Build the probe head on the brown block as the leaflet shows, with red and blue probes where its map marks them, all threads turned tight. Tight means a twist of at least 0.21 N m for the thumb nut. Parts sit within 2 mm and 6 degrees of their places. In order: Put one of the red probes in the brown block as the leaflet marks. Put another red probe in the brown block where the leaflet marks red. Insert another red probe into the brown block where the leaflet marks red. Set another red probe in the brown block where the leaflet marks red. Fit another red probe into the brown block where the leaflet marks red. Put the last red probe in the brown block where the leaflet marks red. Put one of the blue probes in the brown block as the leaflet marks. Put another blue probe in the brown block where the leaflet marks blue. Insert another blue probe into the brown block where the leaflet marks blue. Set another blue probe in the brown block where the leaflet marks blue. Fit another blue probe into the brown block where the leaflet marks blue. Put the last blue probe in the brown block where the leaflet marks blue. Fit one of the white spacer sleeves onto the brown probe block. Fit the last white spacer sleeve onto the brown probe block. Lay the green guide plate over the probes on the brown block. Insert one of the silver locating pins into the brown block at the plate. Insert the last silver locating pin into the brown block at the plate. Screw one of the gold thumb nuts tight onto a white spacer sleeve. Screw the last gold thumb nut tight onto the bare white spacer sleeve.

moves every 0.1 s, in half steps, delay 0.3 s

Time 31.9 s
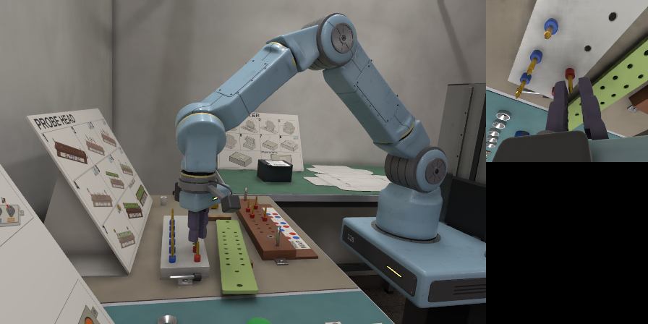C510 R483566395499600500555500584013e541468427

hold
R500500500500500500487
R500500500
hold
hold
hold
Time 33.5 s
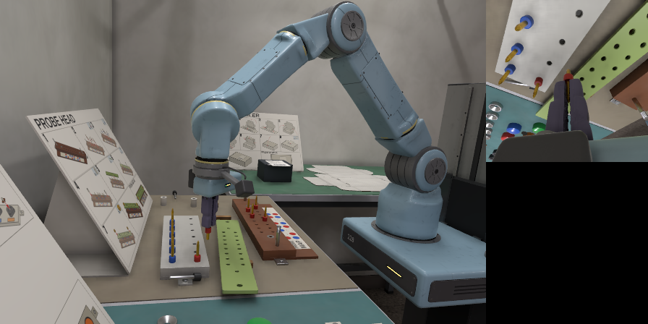C510 R490559402499600500555501584003e547461431

R580510578
R576510575
R570510571
R556510556
R532510531
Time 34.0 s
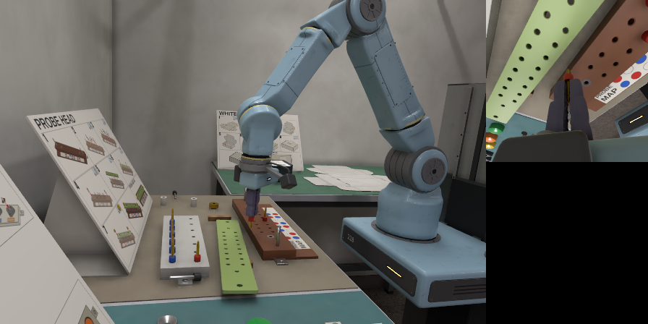C510 R511560423499600500555501584003e560448442

R510506510
hold
hold
hold
hold
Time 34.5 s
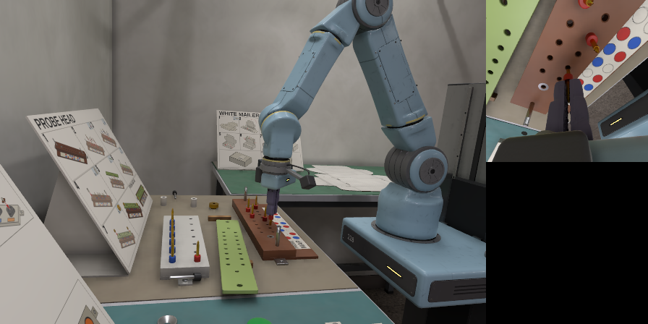C510 R521563433499600500555501584003e565444448

R498500499500498500500
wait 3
R500512500
R500522500
R500526500
R500522500
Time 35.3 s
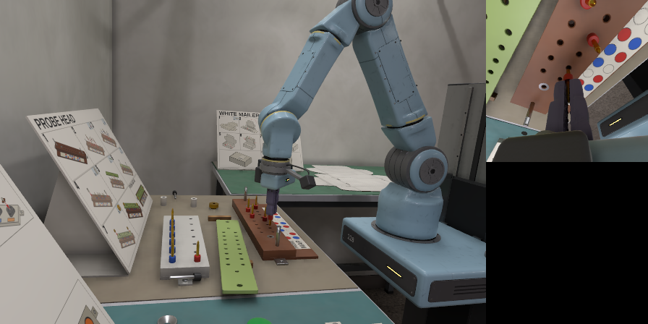C510 R521563433499600500554501584003e565444448

R500514500e488508503
Re494502505
hold
hold
R500500500500500500510
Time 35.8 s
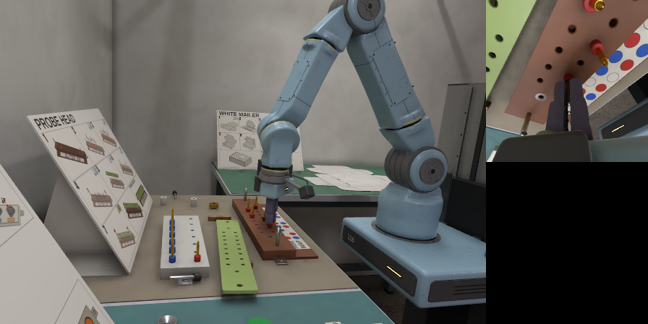C510 R521568433499600500554500584004e561447447

R500500500500500500507
hold
hold
R501496498
R500474497
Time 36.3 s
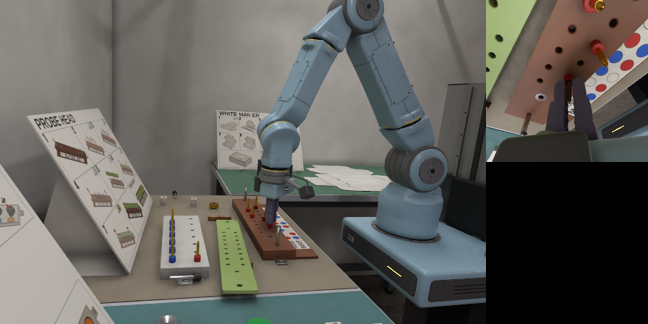C510 R521568433499600500554500584012e560447447

R495450494
R484444478
R466452458
R451462438
R441470425
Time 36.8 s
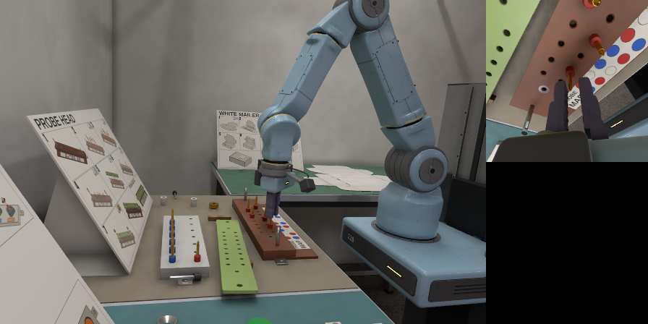C510 R521562432499600500554500584013e564444448

R435480416
R431490411
R431500411500502500500
R431508415
R434518417
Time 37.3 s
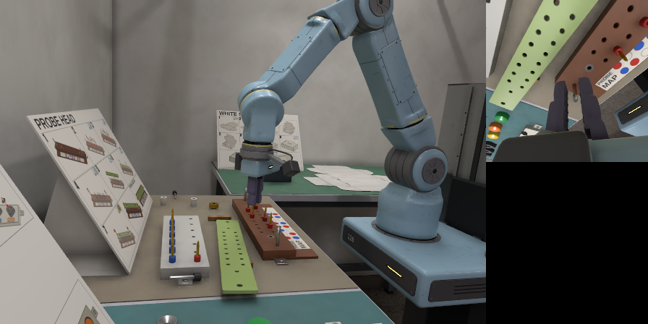C510 R508552415499600500554500584013e562446441

R441524425
R450532436
R462538453
R481542479
R495544496
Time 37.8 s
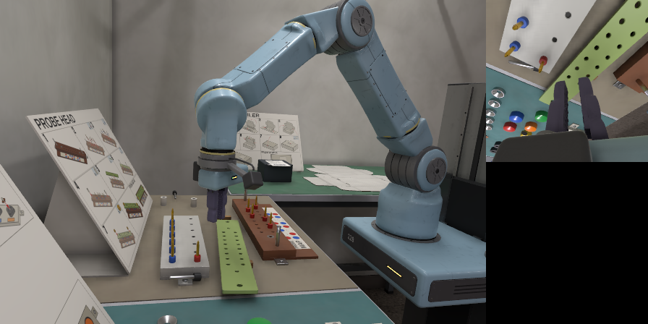C510 R490555392500600500555500584013e549460428

R500538503e486516502
R503530502
R502516501
hold
hold
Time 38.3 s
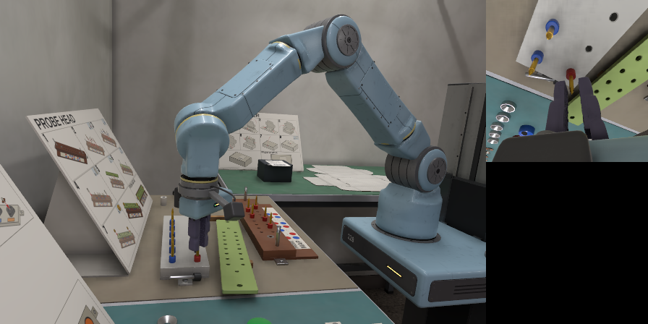C510 R485566386499600500555500584013e542470423

hold
R500500500500500500487
hold
hold
hold
hold
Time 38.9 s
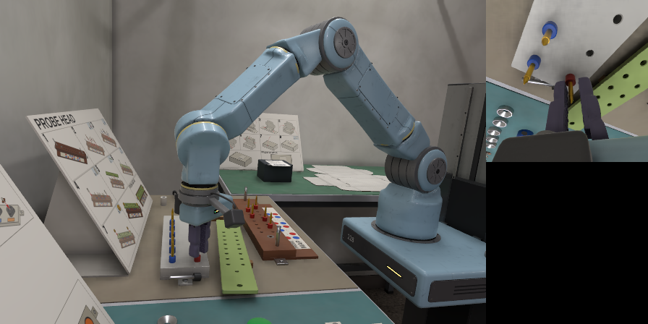C510 R485568386499600500555500584011e541470423

hold
R498490499
R498472499
R507462510
R525466530
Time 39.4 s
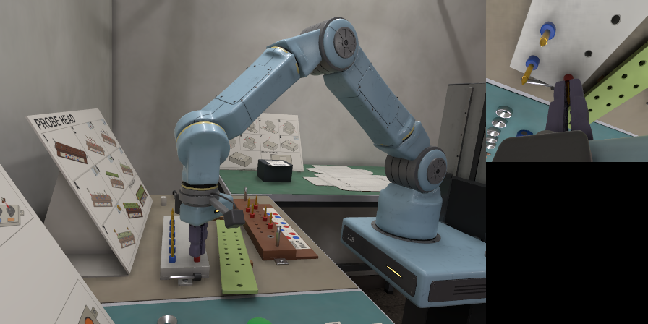C510 R485568386500600500555500584004e541471423

R543476553
R558482574
R567490585
R568498587
R570506588
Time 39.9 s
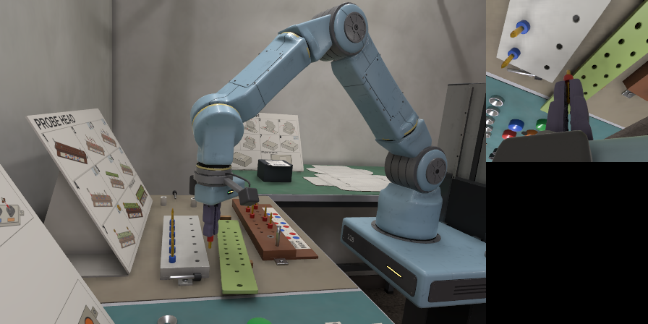C510 R492560395499600500555501584003e547462428

R568510587500498500500
R563510580
R550510564
R532508541
R515506521
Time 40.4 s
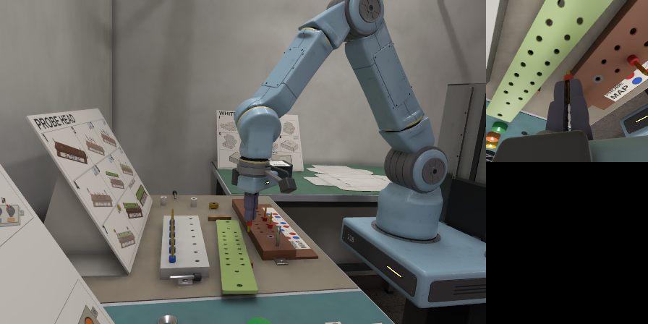C510 R510561418499600500554501584003e558449440

R502504504
hold
hold
hold
R500510497
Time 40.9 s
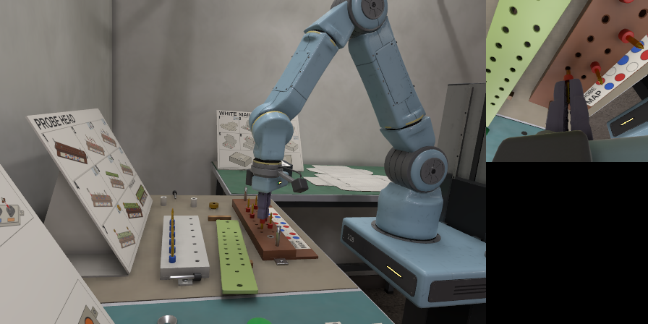C510 R516563426499600500554501584003e561446445

R500520497
R500526500
R500522500
R500514500
R500504500
hold
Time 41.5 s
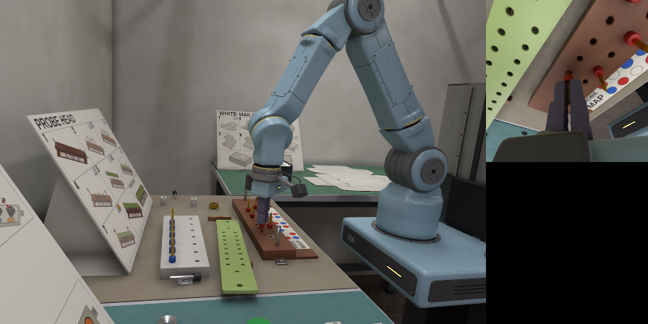C510 R516566426499600500554501584004e559448444

hold
R500500500500500500510
R500500500500500500507
hold
hold
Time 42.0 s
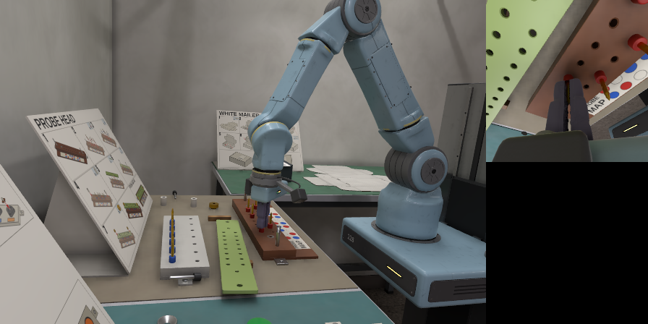C510 R516568426499600500554501584003e558449443

R500496500
R500472497
R495450494
R481444479
R463450463e507496497
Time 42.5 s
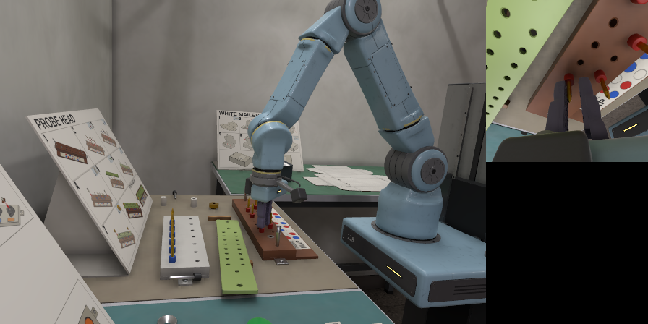C510 R516567426499600500554500584013e558449443

R446460446e485510487
R432468433e470522473
R425482423e460534463
R422490421e451546459
R422500421
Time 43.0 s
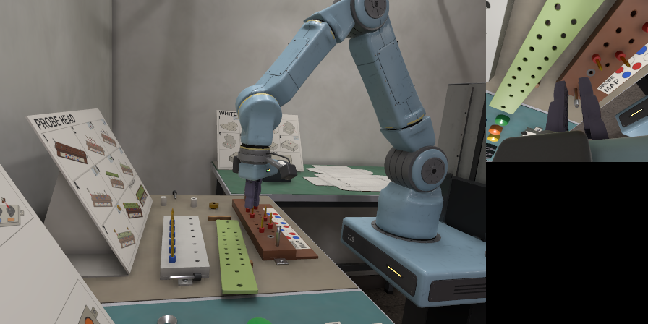C510 R507554416499600500554501584013e561447443

R422508421
R422518424
R429524431
R443532446
R458538459
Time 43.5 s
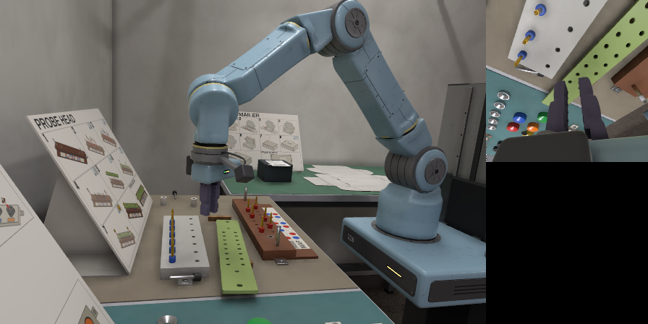C510 R485553394499600500554500584013e548459432

R476544478500502500500
R494544495
R499538504
R502528504
R502516501
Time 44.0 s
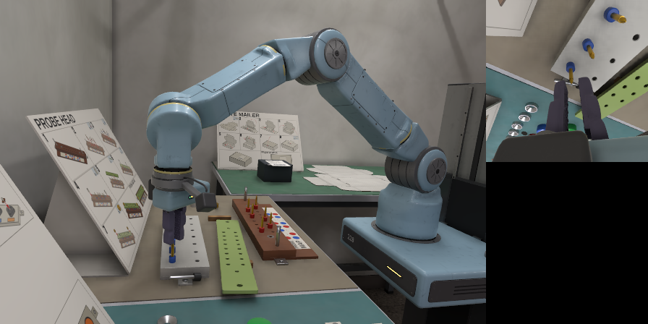C510 R474563383500600500555500584013e537476422

hold
hold
hold
hold
R500500500500500500487
hold
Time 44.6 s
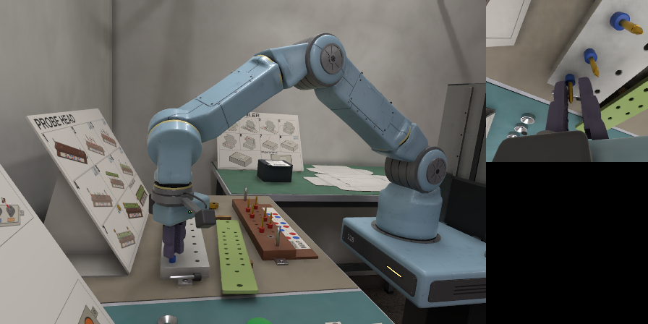C510 R474568384499600500555500584013e536478421

hold
hold
hold
hold
R498496499
R498478499
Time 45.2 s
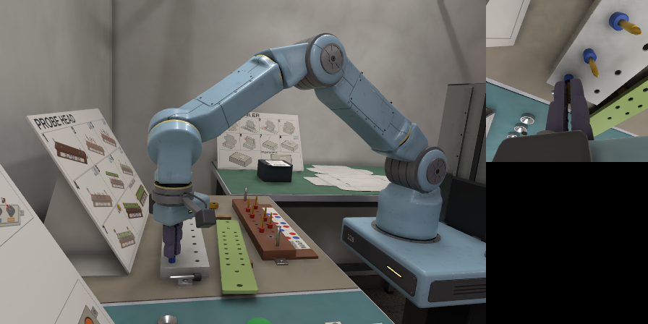C510 R474568384500600500555500584004e536478421

R503458502
R523452519
R547460541
R567470561
R580480570
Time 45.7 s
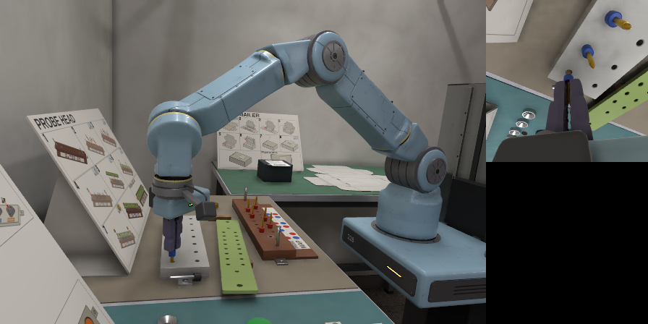C510 R474563384499600500555500584004e537476422

R584488575e551432552
R582496574500500500500
R584500575
R585502574
R585510577
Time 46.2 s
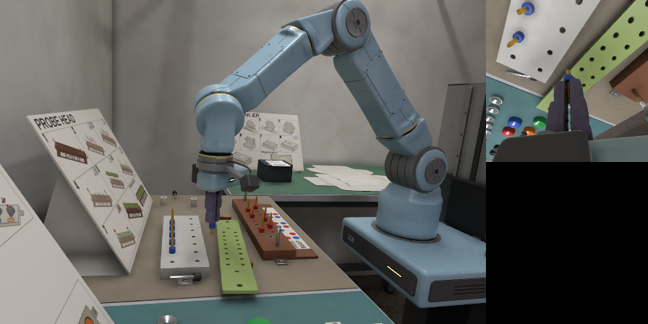C510 R492556400499600500555501584003e550457433

R580516573
R569524562
R555530550
R530522527
R510510507
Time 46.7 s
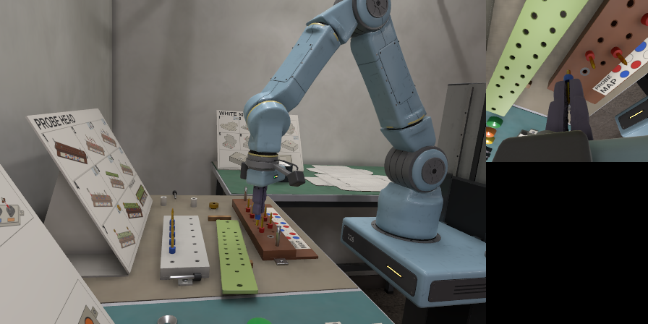C510 R515558420498600500555501584003e563445443

R500504500500498500500
hold
hold
hold
R500510500
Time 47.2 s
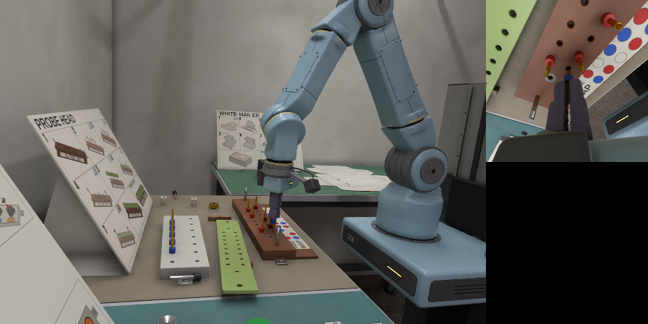C510 R522563427499600500554501584003e565444446

R500520500
R500524500
R500520500
R500514500
hold
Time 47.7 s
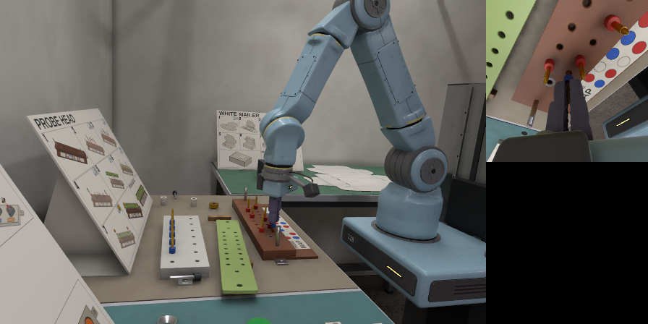C510 R522566427499600500554501584004e563445445

hold
hold
R500500500500500500510
R500500500500500500507
hold
hold
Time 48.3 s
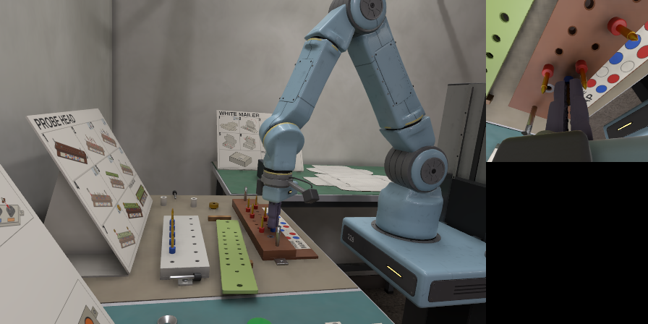C510 R522568427499600500554501584003e561447444

R500484500
R500458497
R487444488
R466446475
R445458460
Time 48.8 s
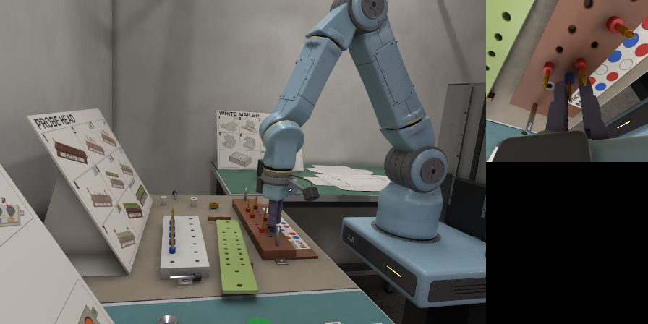C510 R522566427499600500554501584013e561446445

R426462446
R413474439
R408484436e444540474
R407496435500502500500
R407504437
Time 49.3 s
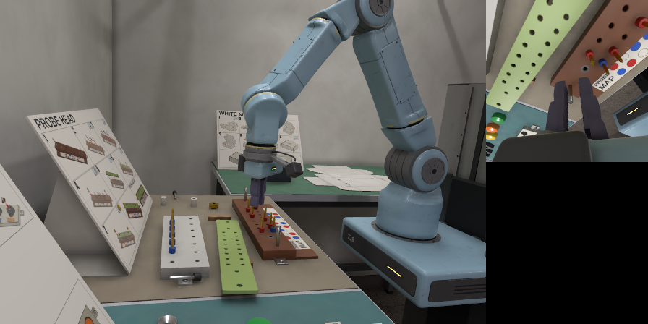C510 R509553417499600500554501584013e564445443

R407512437
R412520441
R422530448
R436536459
R462540475
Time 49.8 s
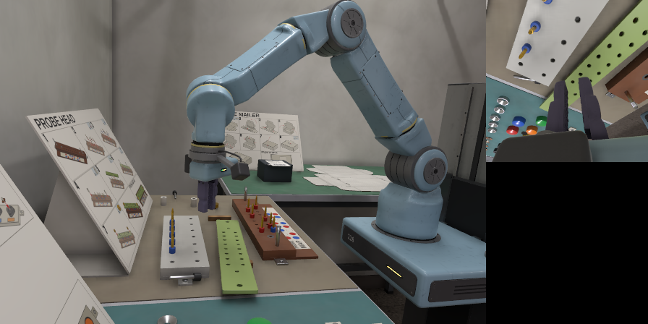C510 R484553400499600500555500584013e548459434

R486544492
R497544500
R500534503
R500522503
R500510503
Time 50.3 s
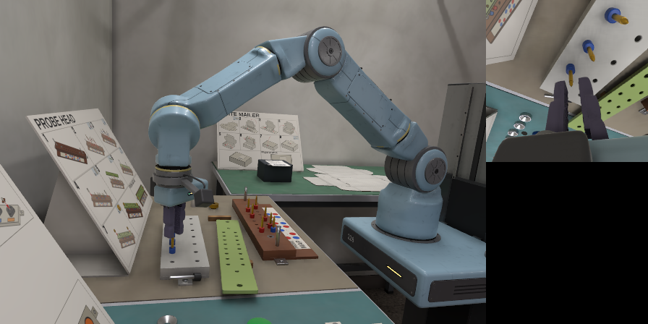C510 R472564392499600500555500584013e536474427

hold
hold
hold
R500500500500500500487
hold
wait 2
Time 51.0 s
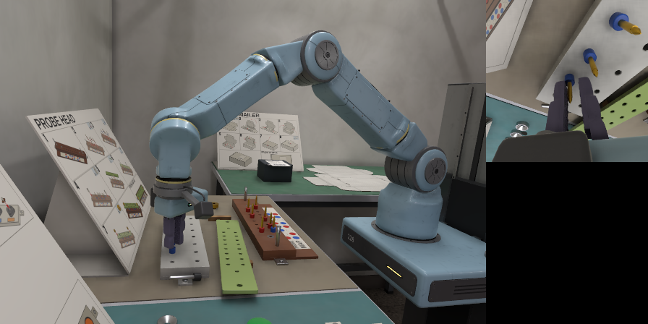C510 R472568393499600500555501584013e535476427

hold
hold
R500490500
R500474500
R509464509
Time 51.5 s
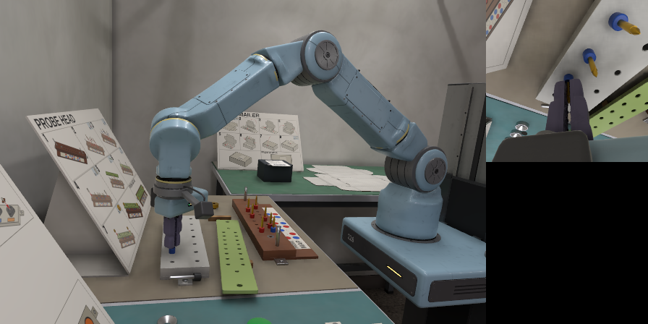C510 R472568393499600500555501584004e535476427

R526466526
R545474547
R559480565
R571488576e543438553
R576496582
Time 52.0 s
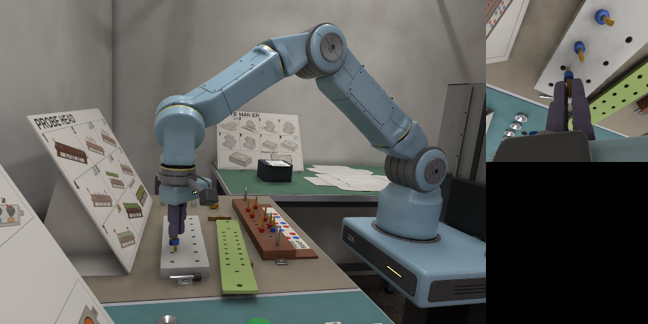C510 R475562395499600500554501584005e538471429

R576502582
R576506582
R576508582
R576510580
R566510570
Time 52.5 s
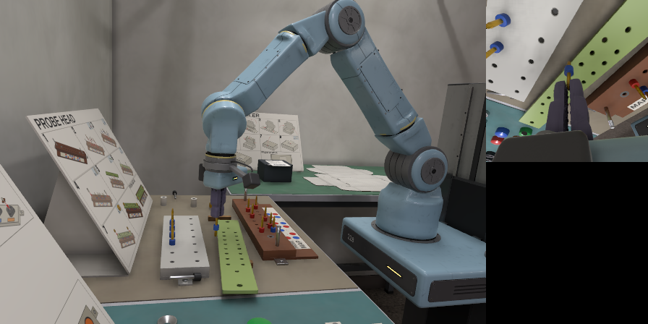C510 R493559415499600500555501584004e550455442

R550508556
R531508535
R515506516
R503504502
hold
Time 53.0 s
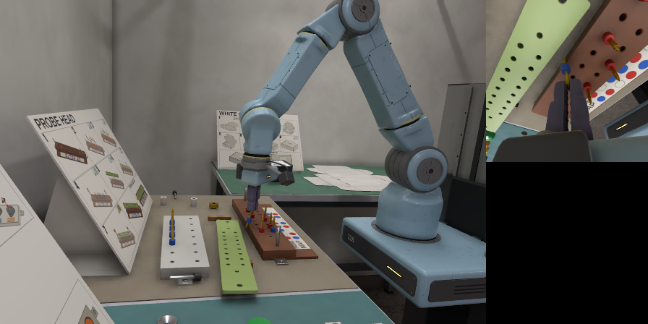C510 R511562435498600500555501584004e560447451

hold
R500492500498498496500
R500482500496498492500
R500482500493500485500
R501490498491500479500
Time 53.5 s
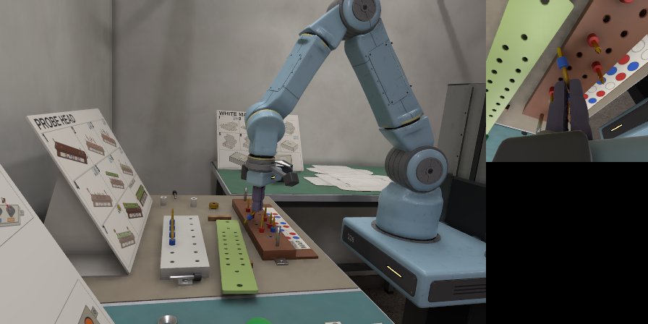C510 R513562437498600500555501584003e561446452

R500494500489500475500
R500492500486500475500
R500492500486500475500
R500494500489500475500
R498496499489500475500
